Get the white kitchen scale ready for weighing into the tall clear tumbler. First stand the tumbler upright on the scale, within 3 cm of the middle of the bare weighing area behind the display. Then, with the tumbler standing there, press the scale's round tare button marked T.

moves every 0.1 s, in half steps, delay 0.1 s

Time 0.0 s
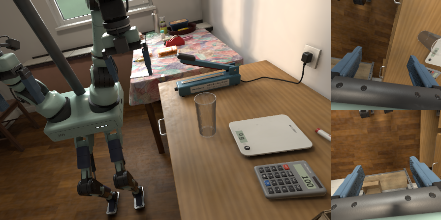C535 R388559362500600500599500510094e333514411 L464562384500600500599500510094e437509454

hold
L514508506492496497500
L536520515479488492500
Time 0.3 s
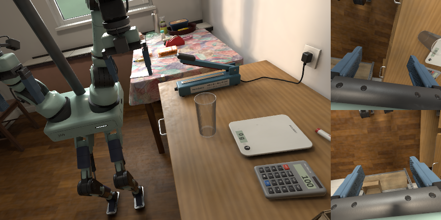C535 R388559362500600500599500510094e333514411 L464562384500600500599500510094e437509454

L564534527468480489500
L585544537464478488500
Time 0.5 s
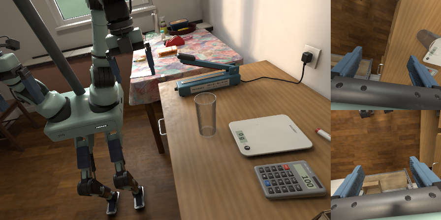C535 R388559362500600500599500510094e333514411 L467564385503600493599498514094e436509456

L599550543462476486500
L605554546462476486500
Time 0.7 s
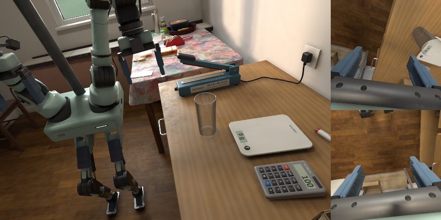C535 R388559362500600500599500510094e333514411 L475568388507598482598497521094e434508462

L608554549461476485500
L608552549459478486500
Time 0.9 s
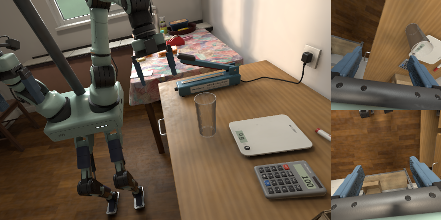C535 R388559362500600500599500510094e333514411 L484573392512595472596496529094e432508467

L605550546461478485500
L599546543461476485500
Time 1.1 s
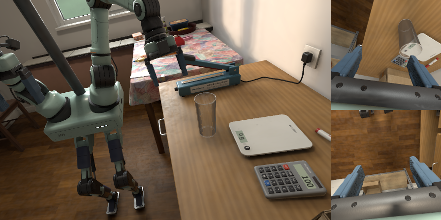C535 R388559362500600500599500510094e333514411 L494577397518591462593496535094e432509471

L585538537462476486500
L569528528462476486500
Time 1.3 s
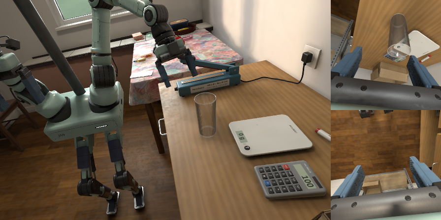C535 R388559362500600500599500510094e333514411 L502581400525585453591497542094e433510474

L545516518471482489500
L522508509482488493500
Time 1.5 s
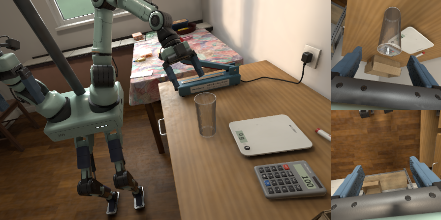C535 R388559362500600500599500510094e333514411 L508584402531578446587499549094e435511478

hold
hold
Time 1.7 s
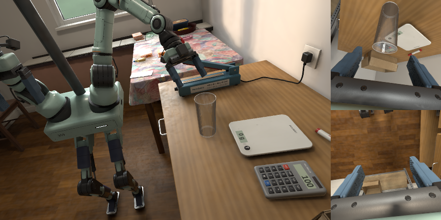C535 R388559362500600500599500510094e333514411 L510584403534575443586500552094e436513481

hold
L509518486
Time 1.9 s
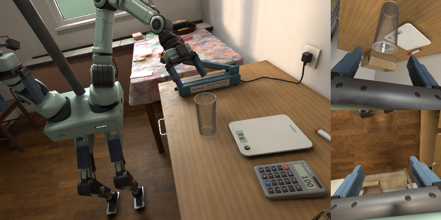C535 R388559362500600500599500510094e333514411 L510584403535574443585500552094e435513481

L518538472
L527560455
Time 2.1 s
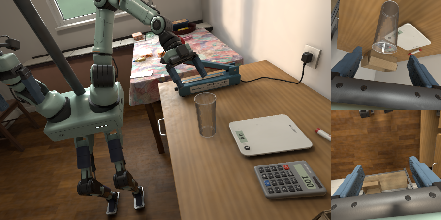C535 R388559363500600500599500510094e333514411 L510586402535574443586500552094e436513481

L532570447
L532574444
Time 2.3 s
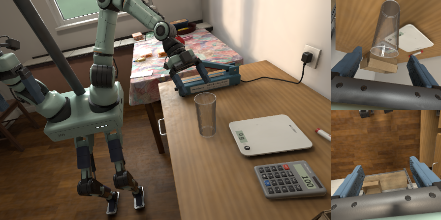C535 R388559362500600500599500510094e333514411 L513591398535574443586500552094e441513477

L534570446
L529560453
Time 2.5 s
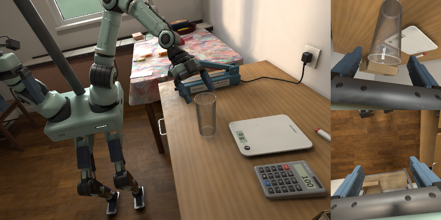C535 R388559362500600500599500510094e333514411 L515598393534574443586500552094e447515472

L525548462
L515532475
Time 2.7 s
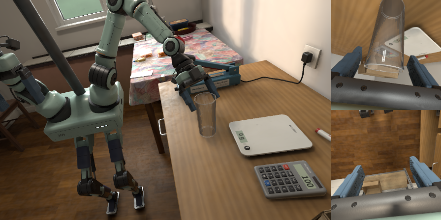C535 R388559362500600500599500510094e333514411 L518603389534574443586500552094e452517468

L509520486
hold
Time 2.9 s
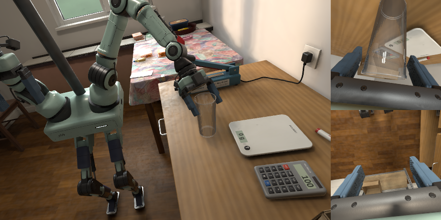C535 R388559362500600500599500510094e333514411 L519606387535574443586500552094e455519465

hold
hold
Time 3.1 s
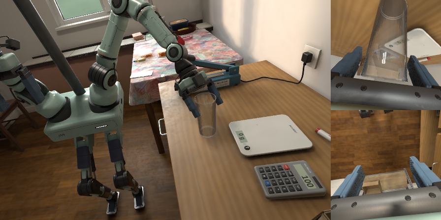C535 R388559362500600500599500510094e333514411 L520606387535574443586500552094e456520464

L500500500500500500478
hold
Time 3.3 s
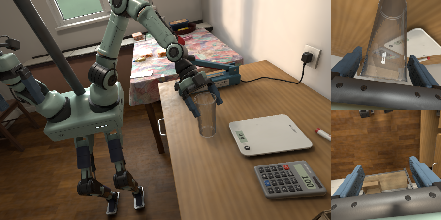C535 R388559362500600500599500510094e333514411 L520606387535574443586500552090e456520464

hold
hold
L500500500500500500495
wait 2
L504480502500486500500
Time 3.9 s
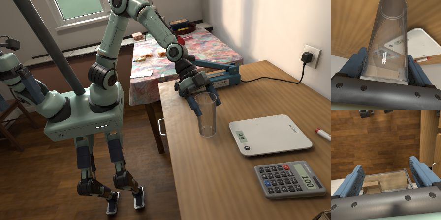C535 R388559362500600500599500510094e333514411 L520606387535574443586500552077e456520464

L511458500500470500500
L533434497500458500500
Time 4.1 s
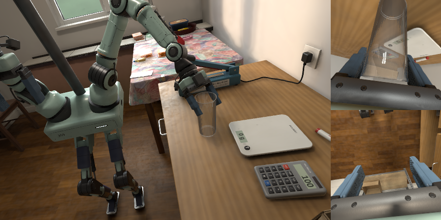C535 R388559362500600500599500510094e333514411 L520605387537574444584500555077e456519464

L555426489500456500500
L585440482500456500500
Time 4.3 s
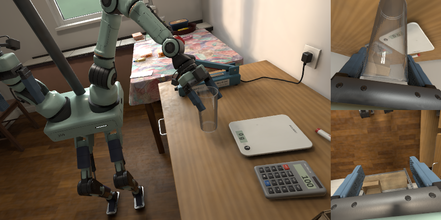C535 R388559362500600500599500510094e333514411 L523599386544574450576500565077e449515458

L605462477500456500500
L618482473500456500500
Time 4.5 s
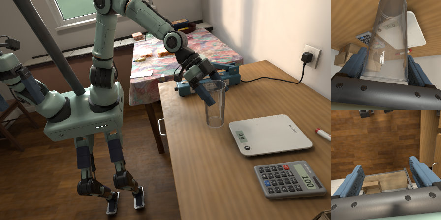C535 R388559362500600500599500510094e333514411 L530593385550575456566500575077e446513450

L624490470499456499500
L625496472499456499500
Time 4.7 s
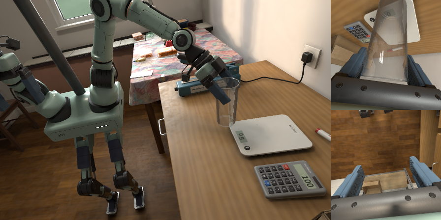C535 R388559362500600500599500510094e333514411 L540592382555575463556500583077e446516437

L624500473499456499500
L622504475500456497500
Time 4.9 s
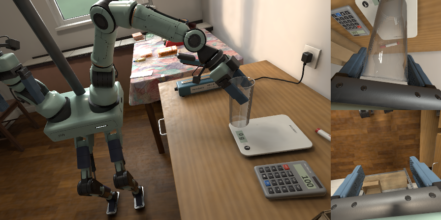C535 R388559362500600500599500510094e333514411 L551592380559575470544500590077e448522424

L617508474501456499500
L599522480501456499500
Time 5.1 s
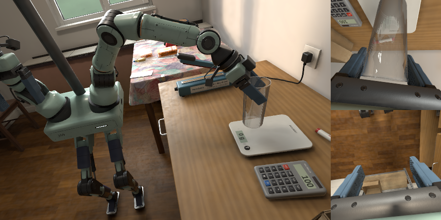C535 R388559362500600500599500510094e333514411 L562592377563575478532500595077e453532414

L578536486500456500500
L548542495499456499500
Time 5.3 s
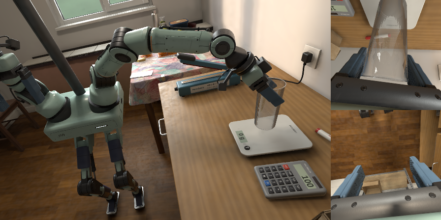C535 R388559362500600500599500510094e333514411 L570594375565575487519500598077e459544407

L525536501500458497500
L508522500500470497500
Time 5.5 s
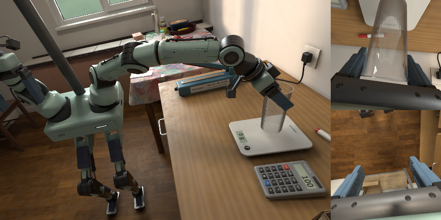C535 R388559362500600500599500510094e333514411 L574598375566575496506500600077e465555405

hold
hold
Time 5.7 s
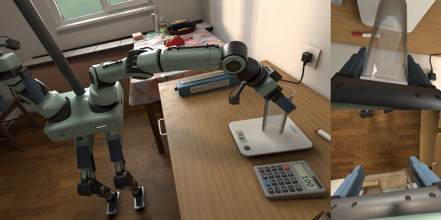C535 R388559362500600500599500510094e333514411 L575600375567574502497500600077e467561405

hold
hold
hold
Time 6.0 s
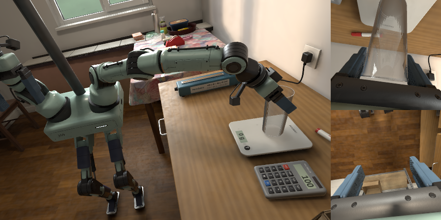C535 R388559362500600500599500510094e333514411 L575600375567574503496500600077e468562405

L500504500
L500508500
L500512500
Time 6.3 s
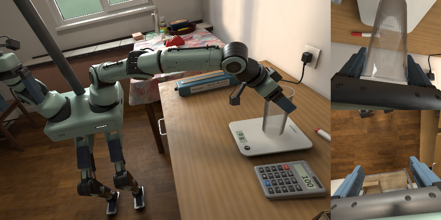C535 R388559362500600500599500510094e333514411 L575600375567574502496500600077e467562405

L500512500
L500512500
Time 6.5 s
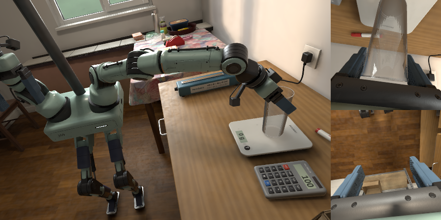C535 R388559362500600500599500510094e333514411 L575601375567574502496500600077e467562404

L499514501
L500500500
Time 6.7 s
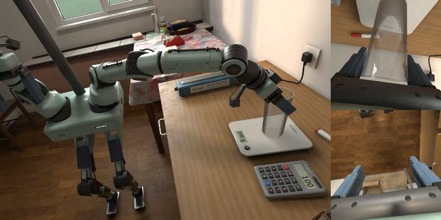C535 R388559362500600500599500510094e333514411 L575602375567574502497500600077e467562404

hold
hold
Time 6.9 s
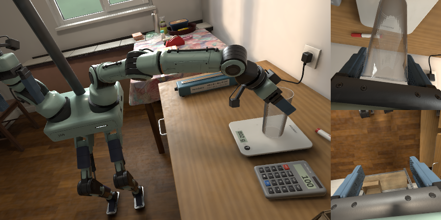C535 R388559362500600500599500510094e333514411 L575602375567574502497500600077e467562404

hold
hold
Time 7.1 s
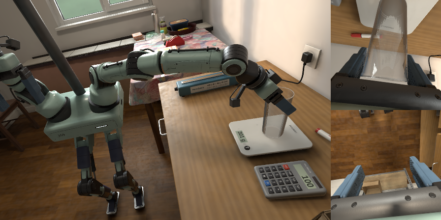C535 R388559362500600500599500510094e333514411 L575602375567574502496500600077e467562404

hold
L500500500500500500517
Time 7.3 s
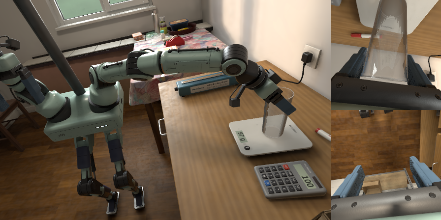C535 R388559362500600500599500510094e333514411 L575602375567574502496500600077e467562404

hold
hold
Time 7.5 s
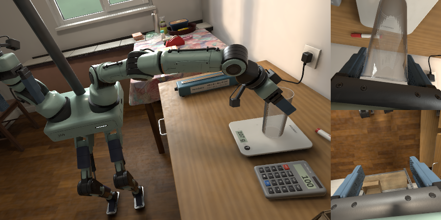C535 R388559362500600500599500510094e333514411 L575602375567574502496500600078e467562404

hold
L486500500500498503500
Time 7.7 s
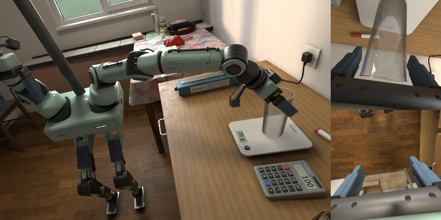C535 R388559362500600500599500510094e333514411 L575602375567574502496500600094e467562404

L460500499500494506500
L427500490498490510500
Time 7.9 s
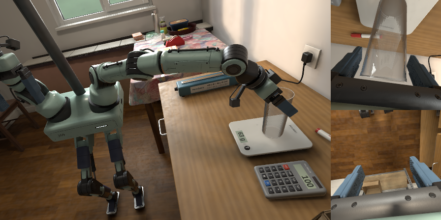C535 R388559362500600500599500510094e333514411 L574602375567574503496500600094e467562404

L402502475497488511500
L394506455498488513500
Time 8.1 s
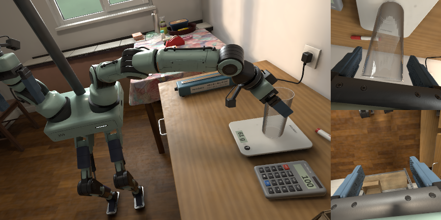C535 R388559362500600500599500510094e333514411 L569602375565576504494500600094e462558401

L397516438500488511500
L414538436500488511460
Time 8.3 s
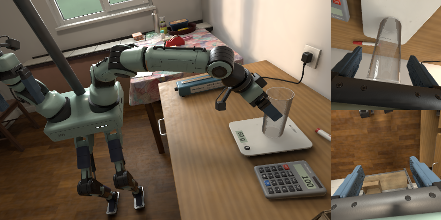C535 R388559362500600500599500510094e333514411 L560602372562578505490501600094e455553397

L435570446500488511460
L458596468498488513460
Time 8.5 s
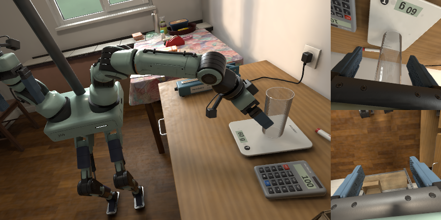C535 R388559362500600500599500510094e333514411 L552604366559580507487501599080e450553394

L479602484498488513460
L490590496498488513460
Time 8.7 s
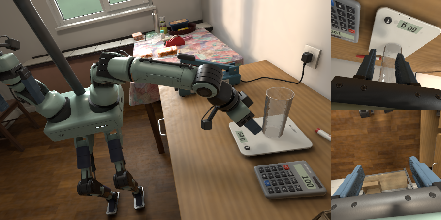C535 R388559362500600500599500510094e333514411 L547612362556582509483500599040e448557391

L496570498497488511500
L497546500498492510500
